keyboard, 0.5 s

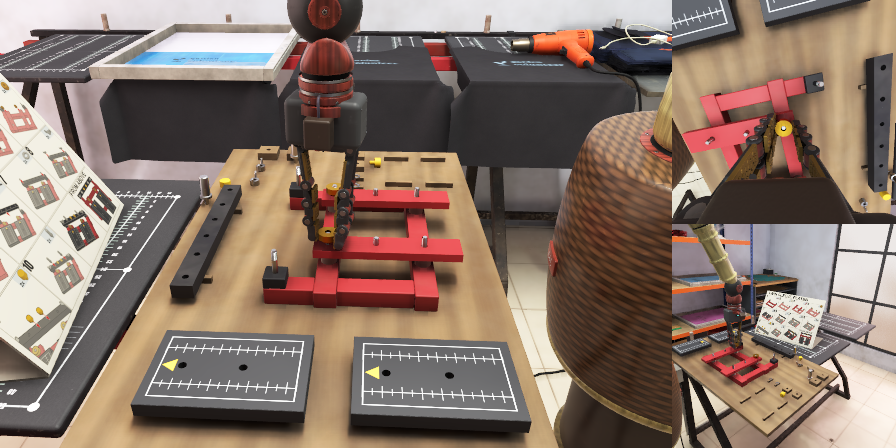R -13 367 635, 0 100 0, -97 0 23, 25. Camera 461, 0 50 87, 100 1 0

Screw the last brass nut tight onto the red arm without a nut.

> e65 x9
